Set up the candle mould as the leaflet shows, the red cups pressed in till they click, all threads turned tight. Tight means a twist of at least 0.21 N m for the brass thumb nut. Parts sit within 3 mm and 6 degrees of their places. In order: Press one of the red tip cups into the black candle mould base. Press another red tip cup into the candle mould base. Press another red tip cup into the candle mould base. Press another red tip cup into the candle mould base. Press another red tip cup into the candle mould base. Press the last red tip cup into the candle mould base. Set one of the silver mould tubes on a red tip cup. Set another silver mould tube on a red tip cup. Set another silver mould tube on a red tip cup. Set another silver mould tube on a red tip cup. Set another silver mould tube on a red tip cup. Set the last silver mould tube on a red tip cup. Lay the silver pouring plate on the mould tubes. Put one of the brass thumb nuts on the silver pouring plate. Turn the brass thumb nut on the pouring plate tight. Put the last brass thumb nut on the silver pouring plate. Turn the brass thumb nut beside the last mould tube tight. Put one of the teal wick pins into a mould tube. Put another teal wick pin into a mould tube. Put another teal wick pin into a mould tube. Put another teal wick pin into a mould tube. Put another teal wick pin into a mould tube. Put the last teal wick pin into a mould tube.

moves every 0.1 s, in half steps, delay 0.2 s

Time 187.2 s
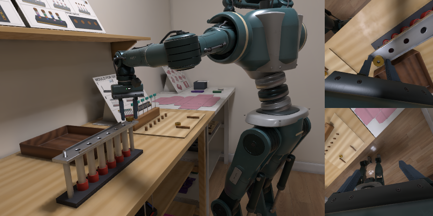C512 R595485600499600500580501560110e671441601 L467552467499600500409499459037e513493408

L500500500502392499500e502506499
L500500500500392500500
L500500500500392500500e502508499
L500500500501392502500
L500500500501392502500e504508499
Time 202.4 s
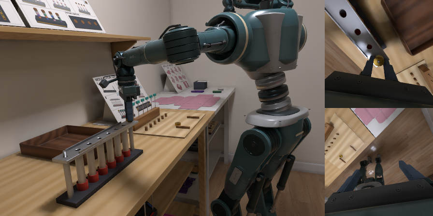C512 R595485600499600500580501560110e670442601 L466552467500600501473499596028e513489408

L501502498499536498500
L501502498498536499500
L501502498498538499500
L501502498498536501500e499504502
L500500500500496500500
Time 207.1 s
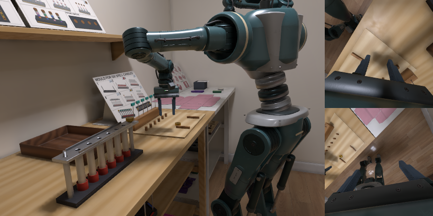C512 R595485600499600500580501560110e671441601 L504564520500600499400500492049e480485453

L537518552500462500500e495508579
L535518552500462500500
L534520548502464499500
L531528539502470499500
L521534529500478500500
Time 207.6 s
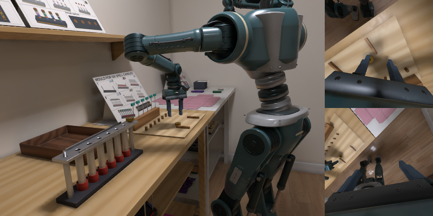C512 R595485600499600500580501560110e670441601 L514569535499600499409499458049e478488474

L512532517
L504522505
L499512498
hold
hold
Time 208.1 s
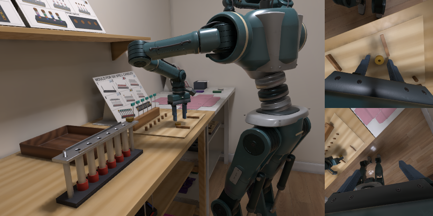C512 R595485600499600500580501560110e670441601 L519577541500600500418499443049e479493484

hold
L492510507500496500500
L485522511501494498490
L488526508501496498500
L493522504
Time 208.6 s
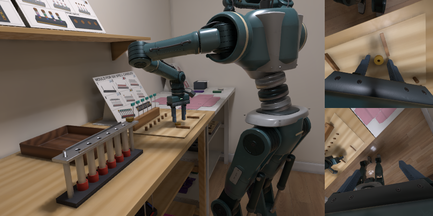C512 R595485600499600500580501560110e671441601 L517579542500600500419500442049e479494484

L499514502
hold
hold
L500500500500500500479
hold
hold
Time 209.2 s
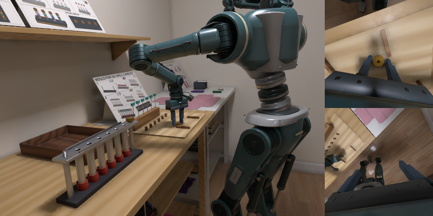C512 R595485600499600500580501560110e671441601 L516583543501600500419501441039e480497485

hold
hold
hold
L496470493500498500500e495478491
L490442482500494500500
L476442455500482500500
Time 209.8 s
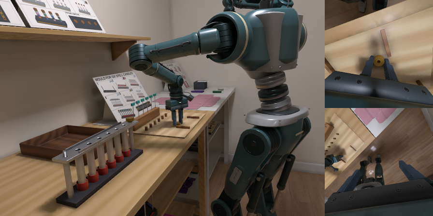C512 R595485600499600500580501560110e671441601 L516583543501600500419501441029e480497485

L462454430500470500500
L454462418500466500500
L453464416498464501500
L453464416498464501500
L454466418498466501500
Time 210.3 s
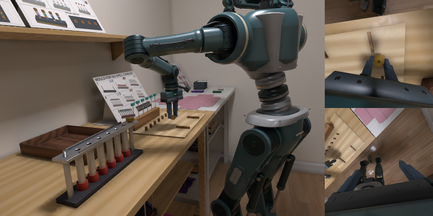C512 R595484600499600500580501560110e670442601 L508569529501600501433501426029e478489464

L454466418498466501500
L453464416498464501500
L453466416500464500500
L451466417500464500500
L451466417498466501500e568506423
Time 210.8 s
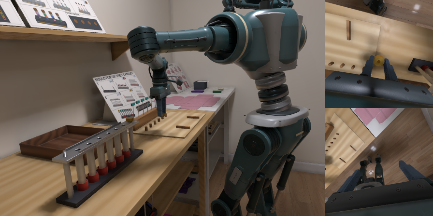C512 R595485600499600500580501560110e670442601 L496560505500600500462500408029e489486433

L453466416498466501500e569512431
L454466418498464501500e564510443
L453466416498464501500e561506452
L453470414498464501500e559510459
L450474413498466501500
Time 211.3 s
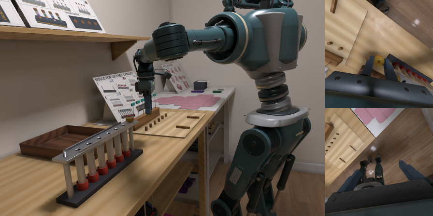C512 R595485600499600500580501560110e670442601 L483550482500600501495501400029e508487411

L451480415500466500500
L452484412500464500500
L452484412498464501500e526504488
L450484413498466501500e517506493
L450484413498466501500e513502494
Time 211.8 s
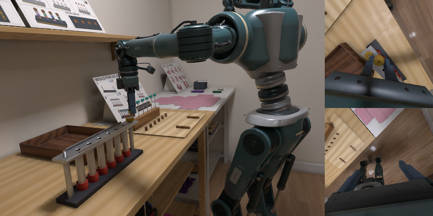C512 R595485600499600500580501560110e671441601 L469543457501600501529501404029e522488403

L452486412498464501500e504502499
L450484411498464501500
L450484411498466501500
L450486413498466501500
L450486413499464502500
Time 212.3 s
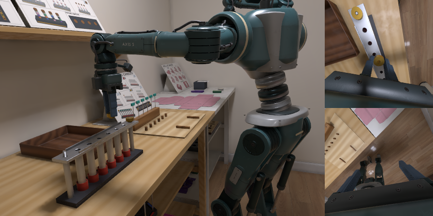C512 R595484600499600500580501560110e671441601 L456539433501600500559500420029e524489401

L448484413499464502500
L450484413498466501500e462496520
L451484417498468501500
L456488424498470501500
L465504442498478501500
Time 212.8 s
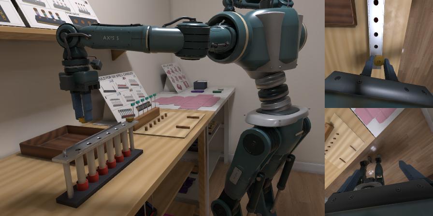C512 R595485600499600500580501560110e671441601 L443535408501600501583500444029e517487405

L476520463498486501500
L486522483
L494518495
L500512500
hold
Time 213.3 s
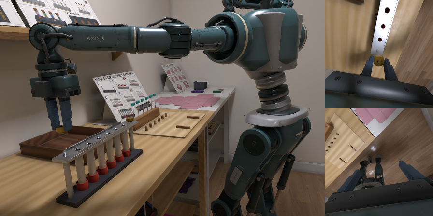C512 R595484600499600500580501560110e671441601 L435537394501600501592499460029e508486411

L501502502
L499502502
L500502500
hold
L500500500
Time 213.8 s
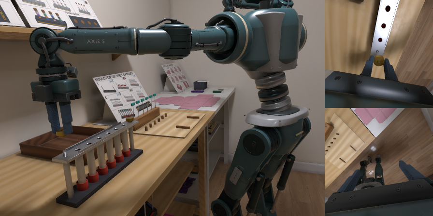C512 R595485600499600500580501560110e670441601 L435539394501600500592499460029e508486411

hold
L498502501
L497520503
L495538504
L494540502
L496534501
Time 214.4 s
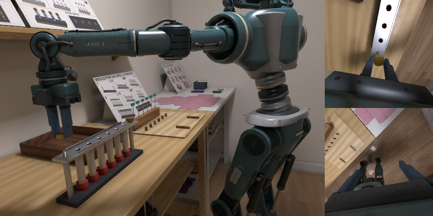C512 R595485600499600500580501560110e670441601 L434542395501600500592499460029e508487411

L498522501
L501512502
L500510500
L500510500
hold
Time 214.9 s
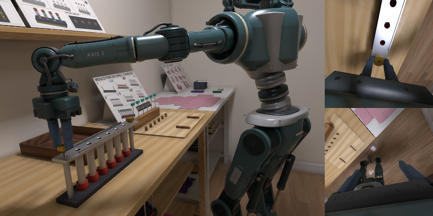C512 R595485600499600500580501560110e670441601 L434549395501600500592499460029e507488412

hold
hold
L500502500
L500506500
L500508500
L500508500500508500507
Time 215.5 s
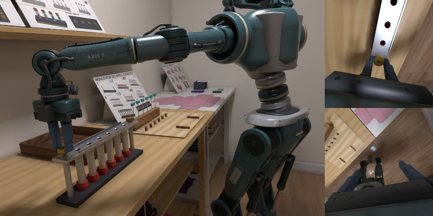C512 R595485600499600500580501560110e670441601 L434550395501600500592499460029e506489412

L500504500500544500500
L501504502500580500500
L501504502502598499500
L501504502501604498500
L501504502501604498500
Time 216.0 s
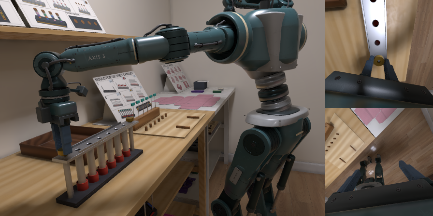C512 R595485600499600500580501560110e670441601 L434551395500600500568500427029e507489412

L501504502502598499500
L501504502502574499500
L501504502500548500500
L501504502499538498500
L501504502501536498500
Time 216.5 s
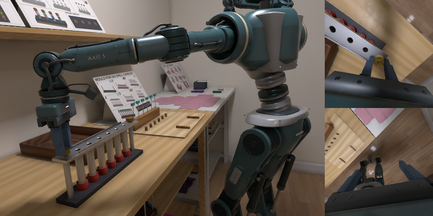C512 R595485600499600500580501560110e670441601 L434551395500600500493500400029e507489412

L501504502502534499500
L501504502500538500500e501508498
L501504502499564498500
L501504502501590498500
L501504502502600499500
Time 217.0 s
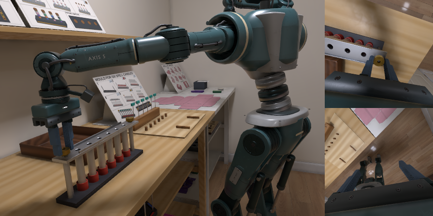C512 R595485600499600500580501560110e670441601 L434551395500600500457500410029e507489412

L501502502502602499500
L501502502501604498500
L501502502501604498500
L501502502501602498500
L501502502502602499500
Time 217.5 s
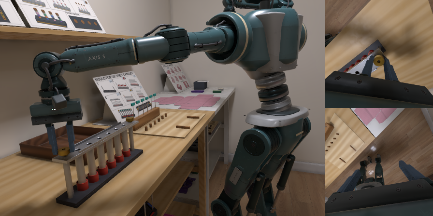C512 R595484600499600500580501560110e670441601 L434552395500600500402500482029e507489412

L501502502502602499500
L501502502499604498500
L501502502499604498500
L501502502502596499500
L501502502502558499500e502508499
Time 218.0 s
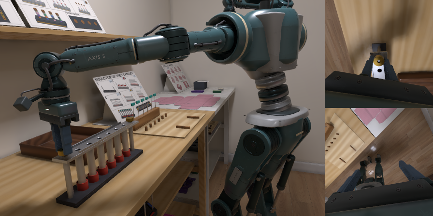C512 R595484600499600500580501560110e670441601 L434552395500600500430500571029e507489412

L501502502502520499500
hold
hold
L500500500500500500500
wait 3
L500500500500454500510
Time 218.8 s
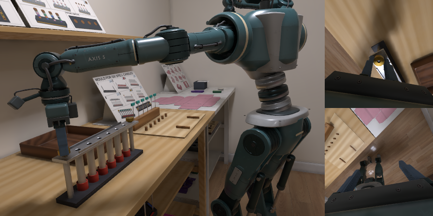C512 R595485600499600500580501560110e670441601 L434552395500600500460500592029e507489412

L501502502500408500508
L501502502498392501500
L500500500498390501500
L499500498500390500500
L500500500500392500500
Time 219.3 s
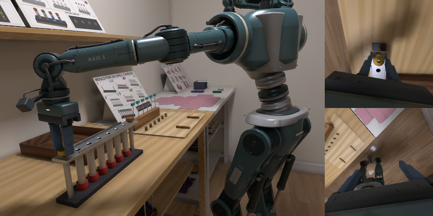C512 R595485600499600500580501560110e670441601 L434552395500600500413500549037e507489412

L500500500498392501500
L500500500498392501500
L500500500501392502500
L500500500501390502500e499506498
L500500500498392501500
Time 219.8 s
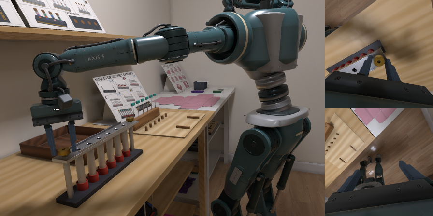C512 R595485600499600500580501560110e670441601 L434552395500600500414500449037e506489412

L500500500498392501500
L500500500500392500500
L500500500500392500500
L500500500498392501500
L500500500498392501500
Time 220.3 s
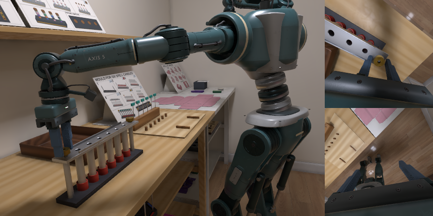C512 R595484600499600500580501560110e670442601 L434552395500600500500500400037e507489412

L500500500501392502500
L500500500501392502500e504506499
L500500500500392500500
L500500500498392501500
L500500500498392501500
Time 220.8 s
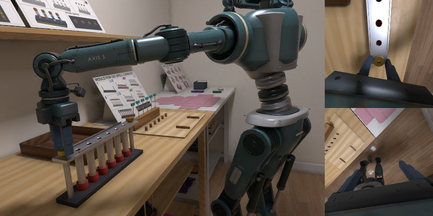C512 R595484600499600500580501560110e670441601 L434552395500600501586500449037e507489412

L500500500498392501500
L500500500500390500500
L500500500501392502500
L500500500499392502500
L500500500498392501500
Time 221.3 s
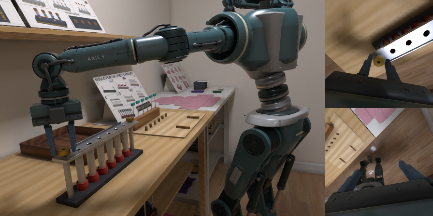C512 R595485600499600500580501560110e670441601 L434552395501600500588499548037e506489412

L500500500500392500500e502506501
L500500500500406500489
L500500500500482500500
L500500500500566500500
L501500502500602500500
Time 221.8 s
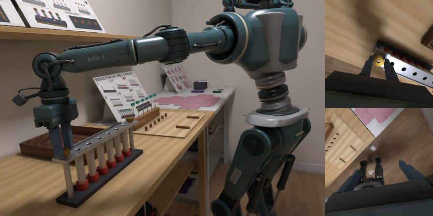C512 R595485600499600500580501560110e670441601 L434552395500600501518499598030e506489412

L501500502500608500500
L501500502502608499496
L501500502501610498500
L500500500501608498500
L500500500501608498500
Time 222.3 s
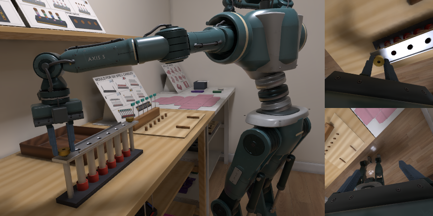C512 R595484600499600500580501560110e670441601 L434552395500600500591500542029e507489412

L500500500502608499500
L501500502502608499500
L500500500499608498500
L500500500499610498500e496506501
L500500500501608498500
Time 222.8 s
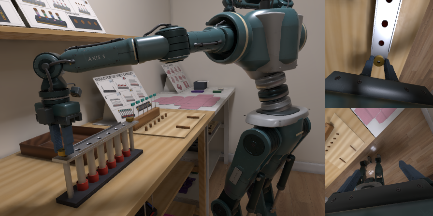C512 R595484600499600500580501560110e670441601 L434552395500600500583500444029e507489412

L500500500501608498500
L501500502500610500500
L499500502500610500500
L499500502502608499500
L501500502502602499500
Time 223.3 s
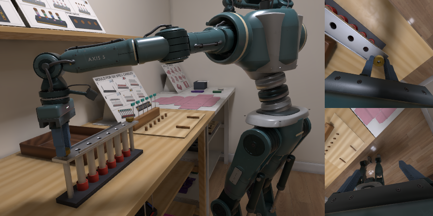C512 R595484600499600500580501560110e670442601 L434552395500600500493500400029e507489412

L501500502502576499500
L501500502502550499500
L499500502499540498500
L499500502499536498500
L501500502502536499500
